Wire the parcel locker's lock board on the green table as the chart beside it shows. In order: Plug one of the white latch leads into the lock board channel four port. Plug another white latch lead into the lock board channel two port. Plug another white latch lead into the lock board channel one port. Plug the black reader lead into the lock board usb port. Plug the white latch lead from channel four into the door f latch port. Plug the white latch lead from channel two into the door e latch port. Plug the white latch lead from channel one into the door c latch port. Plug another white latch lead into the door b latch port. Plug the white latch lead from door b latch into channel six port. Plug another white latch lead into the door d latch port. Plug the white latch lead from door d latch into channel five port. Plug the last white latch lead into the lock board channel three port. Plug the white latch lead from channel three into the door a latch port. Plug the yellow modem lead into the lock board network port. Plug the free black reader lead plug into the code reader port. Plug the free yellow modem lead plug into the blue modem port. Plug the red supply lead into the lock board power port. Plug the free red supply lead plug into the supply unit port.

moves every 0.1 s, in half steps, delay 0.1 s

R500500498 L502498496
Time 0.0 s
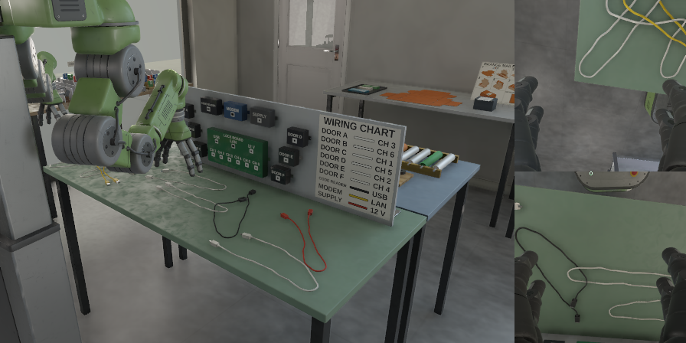C521 R438615560500600500416500555126t518426647i518574647m482574647r482426647e424579489 L289615681500600500584500445126t518574647i518426647m482426647r482574647e314563608

R500494496 L502492496
R502480496e500482502 L502478496e500480502
R502464496e500466502 L502462496e500462500
R500450498e500452502 L500446496e500450502
R500444496e500452504 L501444494e500450502
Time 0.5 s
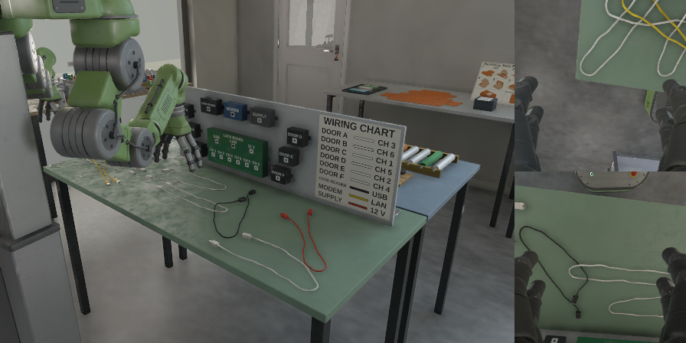C521 R438610560500600500416500555126t518426647i518574647m482574647r482426647e424575489 L289610681500600500584500445126t518574647i518426647m482426647r482574647e314559608

R500446496e500452504 L500442496e500450502
R502454498e500456504 L502452496e500452502
R502458498e500456502 L502454498e500454502
R502460498e500458500 L502460496e500456500
R500470498e500464500 L502470496e500460500
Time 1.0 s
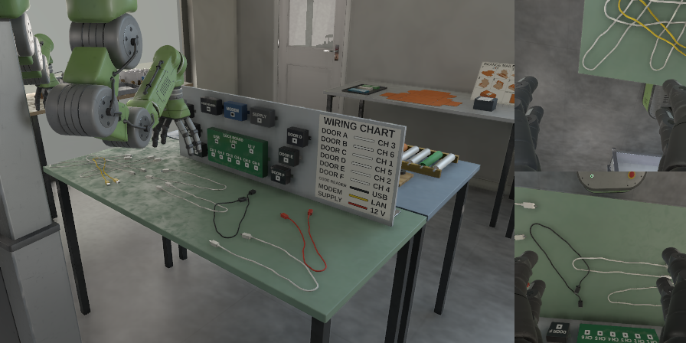C521 R439596560500600500416500555126t518426647i518574647m482574647r482426647e424561489 L289596681500600500584500445126t518574647i518426647m482426647r482574647e314545608

R500486496
hold
L502498496
hold
hold
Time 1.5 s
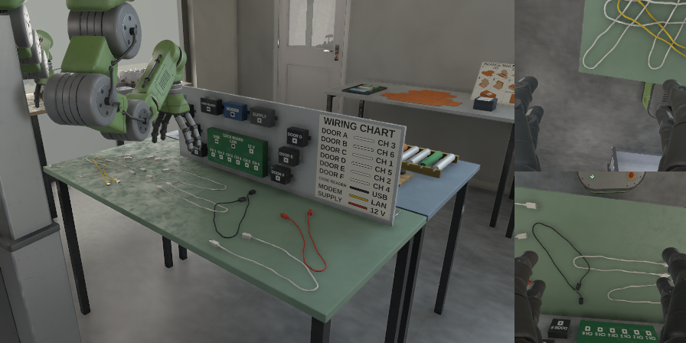C521 R438594560500600500416500555126t518426647i518574647m482574647r482426647e424559489 L289595681500600500584500445126t518574647i518426647m482426647r482574647e314543608

B501501499
B506507497
B516517492
B526528487
B535537482
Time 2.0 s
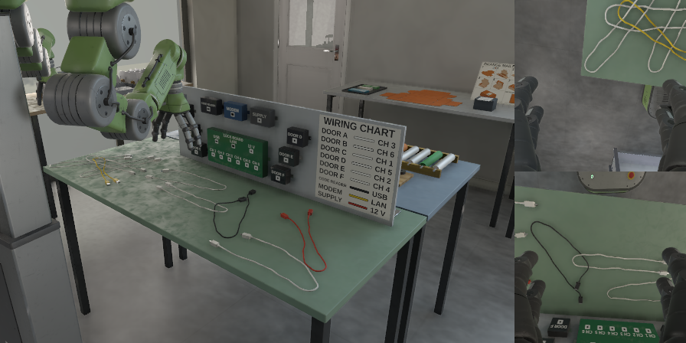C521 R438594563500600501417500556126t518426647i518574647m482574647r482426647e423559492 L291593685500600501583500444126t518574647i518426647m482426647r482574647e314543613

B541543479
B544546477
B544546478
B542544479
B536538481
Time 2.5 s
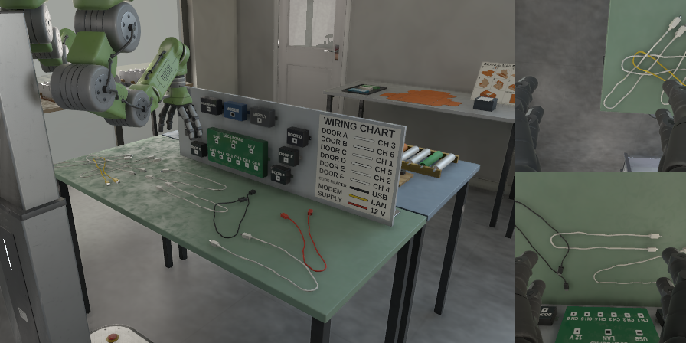C521 R436595591500600499422501562126t518426647i518574647m482574647r482426647e417559518 L298596724500600499579499438126t518574647i518426647m482426647r482574647e317543645

B528530484
B519521489
B510510495
hold
hold
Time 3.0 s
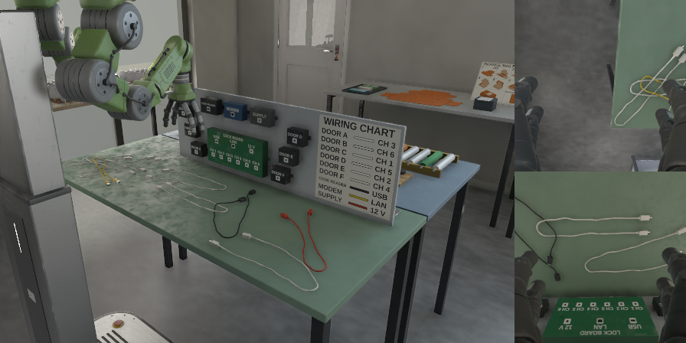C521 R437594603500600500424500565126t518426647i518574647m482574647r482426647e413559533 L304595742500600499576500435126t518574647i518426647m482426647r482574647e320544666

hold
hold
hold
hold
hold
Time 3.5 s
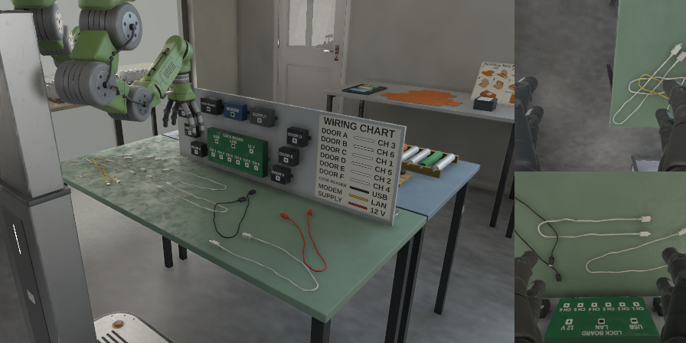C521 R437594602500600500424500565126t518426647i518574647m482574647r482426647e414559534 L305595741500600500576500435126t518574647i518426647m482426647r482574647e320542666

hold
hold
R502498498t500502500i500499500m500499500r500501500 Lt500498500i500502500m500502500r500498500
R505500506t500507500i500493500m500493500r500507500 Lt500493500i500507500m500507500r500493500
R505500516t500512500i500488500m500488500r500512500 Lt500488500i500512500m500512500r500488500
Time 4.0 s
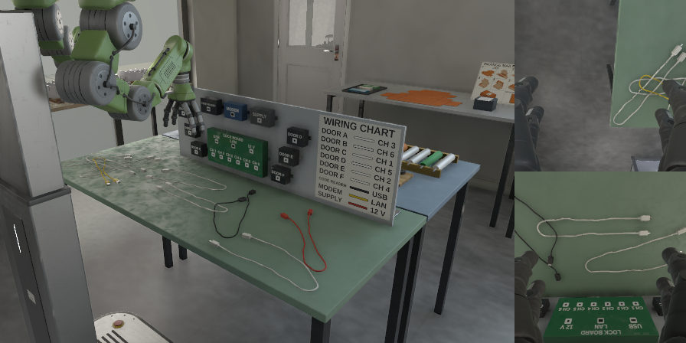C521 R437594603500600500424500565126t518427647i518573647m482573647r482427647e414559534 L305594741500600500576500435126t518573647i518427647m482427647r482573647e320543666

R508500523t500511500i500489500m500489500r500511500 Lt500489500i500511500m500511500r500489500
R511500531t500509499i500490499m500490499r500510499 Lt500491500i500511500m500511500r500489500
R513500535t500506500i500489500m500489500r500511500 Lt500494500i500511500m500511500r500489500
R512504543t500505500i500489500m500489500r500511500 Lt500495500i500511500m500511500r500489500
R506512548t500505500i500488500m500488500r500512500 Lt500495500i500511500m500511500r500489500
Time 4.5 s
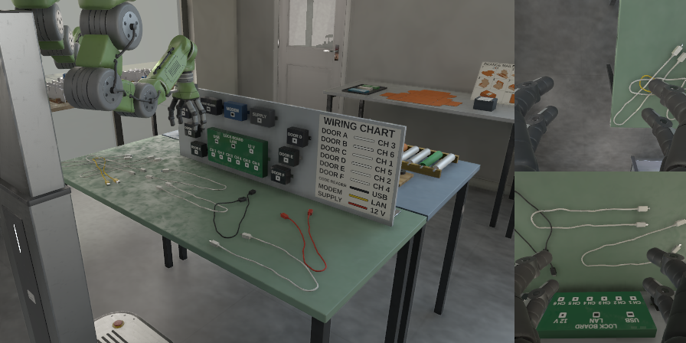C521 R440595612500600499424500565095t518443647i518554647m482554647r482446647e417558543 L305595741500600500576500435095t518557647i518446647m482446647r482554647e320543666

R500518544502496500500t500506500i500489500m500489500r500511500 Lt500494500i500511500m500511500r500489500
R493524535502492500500t500508500i500489500m500489500r500511500 Lt500492500i500511500m500511500r500489500
R486530523502484500500t500508500i500488500m500488500r500512500e499516516 Lt500492500i500511500m500511500r500489500
R481532516502476500500t500509500i500488500m500488500r500512500e495512507 Lt500491500i500512500m500512500r500488500
R479534508502466500500t500509500i500488500m500488500r500512500e494510499 Lt500491500i500512500m500512500r500488500
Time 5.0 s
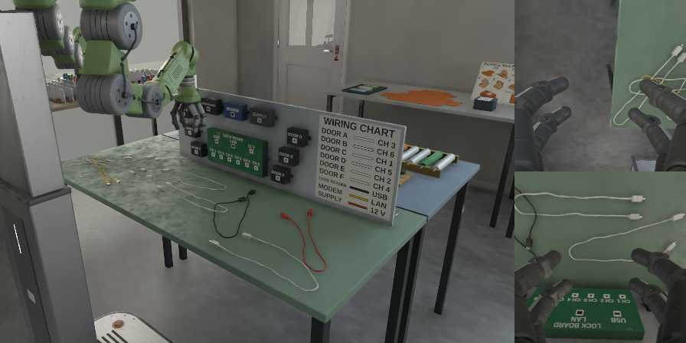C521 R438602621500600499418500557067t518454647i518537647m482537647r482463647e418562550 L305595741500600500576500435068t518546647i518462647m482462647r482538647e320543666

R478534502502458500500t500509500i500488500m500488500r500512500e493514495 Lt500491500i500512500m500512500r500488500
R478536498502448500500t500510500i500488500m500488500r500512500e494524497 Lt500490500i500512500m500512500r500488500e500496502
R478536498502442500500t500512500i500493500m500493500r500507500 Lt500488500i500511500m500511500r500489500
R478534498500440502500t500512500i500494500m500494500r500506500 Lt500488500i500506500m500506500r500494500
R480536496500440502500t500512500i500496500m500496500r500504500 Lt500487500i500504500m500504500r500496500
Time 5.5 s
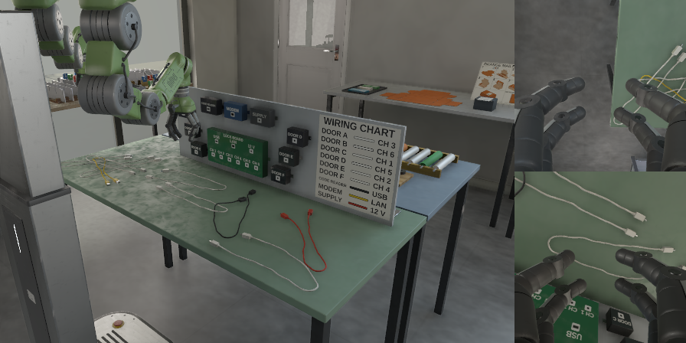C521 R433610622500600500402500520040t518468647i518524647m482524647r482476647e416566549 L305595741500600500576500435039t518532647i518477647m482477647r482523647e320543666

R480534496500440500500t500503499i500493498m500493498r500507498 Lt500496499i500507498m500507498r500493498
R480534496502440500500t500513496i500477492m500477492r500523492 Lt500487495i500522492m500522492r500478492
R478534496502440500500t500504500i500499500m500499500r500501500 Lt500496500i500501500m500501500r500499500
R480536496500440500500t500508498i500492497m500492497r500508497 Lt500491498i500508497m500508497r500492497
R480534500500440500500t500498502i500511504m500511504r500489504 Lt500502503i500488504m500488504r500512504
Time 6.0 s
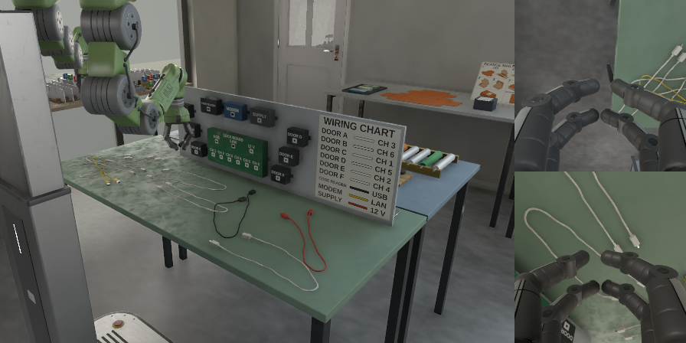C521 R427620622500600500406500467013t518482645i518511644m482511644r482489644e415573547 L305595741500600500576500435012t518518645i518489644m482489644r482511644e320543666

R482534502500442500500 Lt500502501i500492502m500492502r500508502
R482532502502448500500
R484532499502454500500i500504501m500504501r500496501
R484530499500464500500
R486528497500474500500
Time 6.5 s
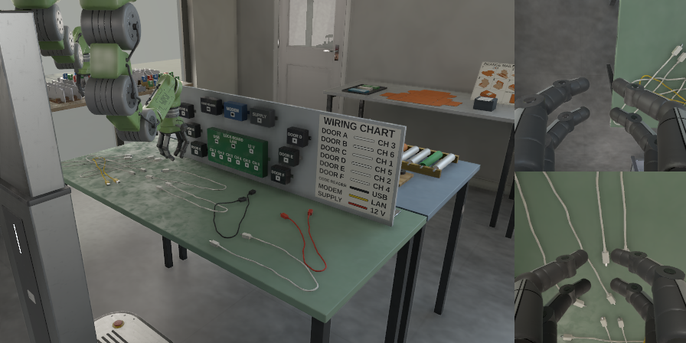C521 R423629622500600500431500428023t518480646i518519647m482519647r482481647e414578547 L305595741500600500576500435023t518520646i518481646m482481646r482519646e320543666

R488524497500484502500
R490526497500490500500
R492526499502496500500
R494524499
R498518496
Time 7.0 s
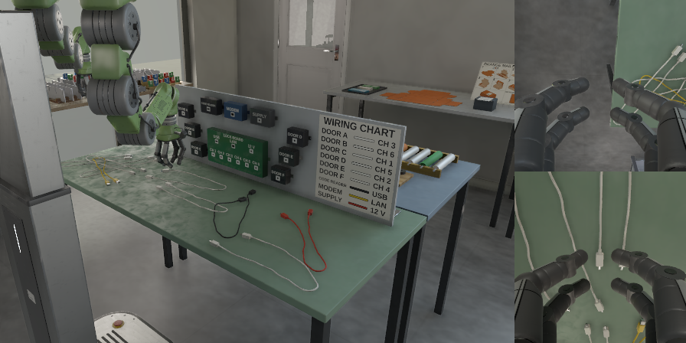C521 R420636623500600500439500421024t518480647i518520647m482520647r482480647e413581546 L305595741500600500576500435023t518520646i518480646m482480646r482520646e320543666

R500512496
hold
R500502498
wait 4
R502498496 L501496494
R501496494 L501494492
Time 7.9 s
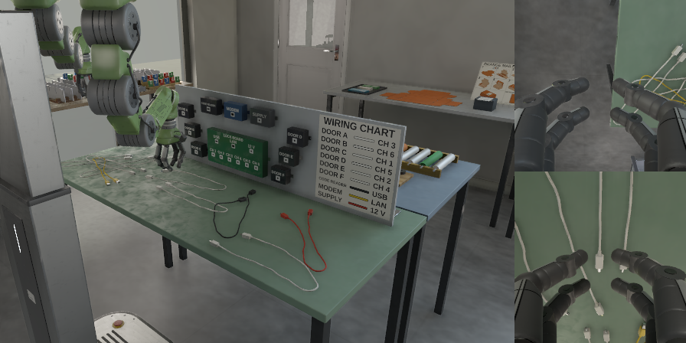C521 R420638623500600500439500421024t518480647i518520647m482520647r482480647e413582546 L305595741500600500576500435023t518520646i518480646m482480646r482520646e320543666

hold
R500498496
hold
hold
R500506498
R500516500500502500500
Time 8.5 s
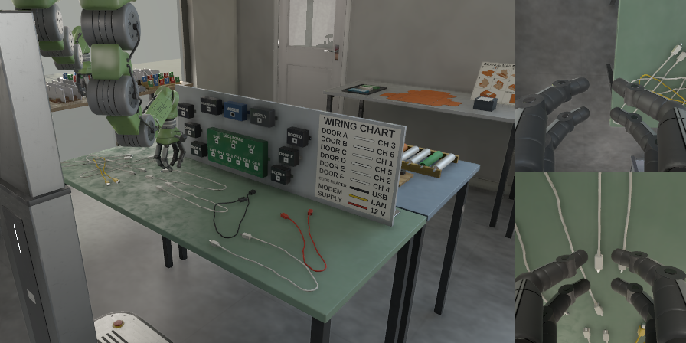C521 R420638622500600500439500421024t518480647i518520647m482520647r482480647e413582545 L305594741500600500576500435023t518520646i518480646m482480646r482520646e320544666

R500530500500504500500
R500540500500504500500
R500552500500504500500
R500558502
R500558498
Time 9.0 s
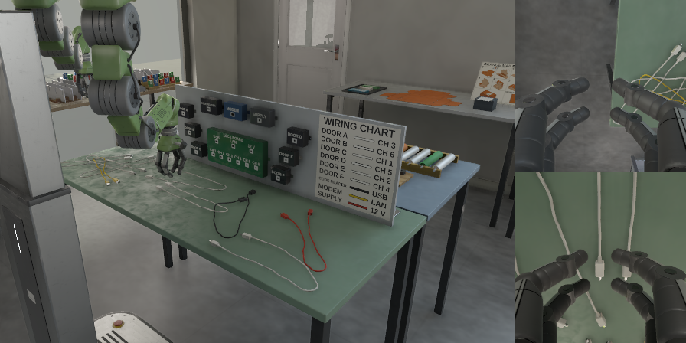C521 R420646623500600500437499422024t518480647i518520647m482520647r482480647e413583546 L305594741500600500576500435023t518520646i518480646m482480646r482520646e320544666

R500548498
R500534498
R500520498
R500510496
hold
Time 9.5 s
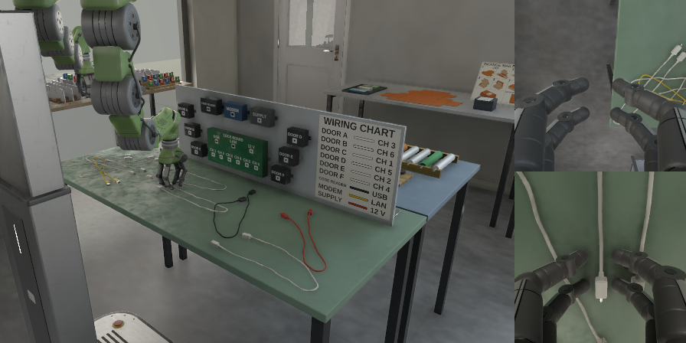C521 R420658623500600500437500423024t518480647i518520647m482520647r482480647e413585547 L305594741500600500576500435023t518520646i518480646m482480646r482520646e320544666

hold
Rt500505500i500495500m500495500r500505500
hold
Rt500505500m500495500r500505500
R500502496t500505500i500495500m500495500r500505500
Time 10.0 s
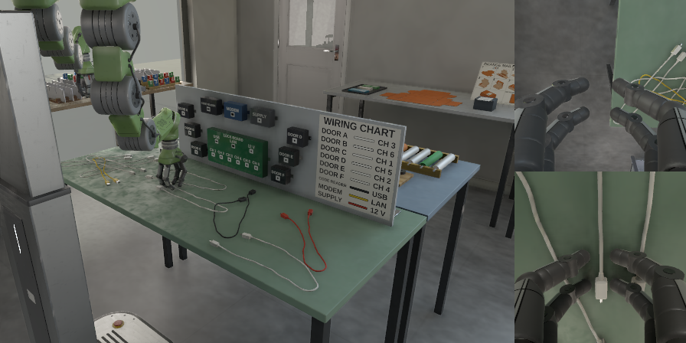C521 R420658623500600500437500423016t518484647i518516647m482516647r482484647e413585547 L305594741500600500576500435023t518520646i518480646m482480646r482520646e320544666

Rt500505500i500495500m500495500r500505500
Rt500505500i500495500m500495500r500505500
Rt500505500i500495500m500500499r500500499
Rt500505500i500495500m500500499r500500499
Rt500505500i500495500
